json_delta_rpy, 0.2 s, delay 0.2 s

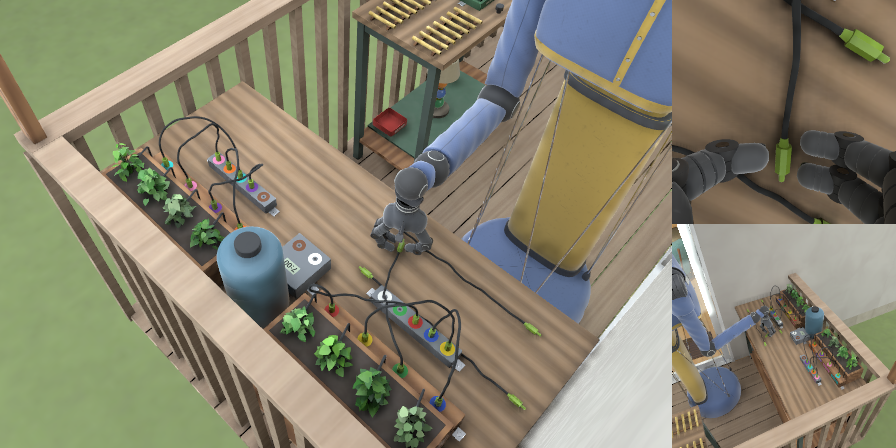R 627 -162 843, 2 0 -100, 43 -90 1, 25, tips 0 -24 159, 15 23 160, -15 23 160. Base. Camera 1377 342 2195, -41 -41 -81, -70 71 0

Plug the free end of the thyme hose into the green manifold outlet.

{"arm": {"position": {"x": -1.3, "y": 0.0, "z": -7.7}}}
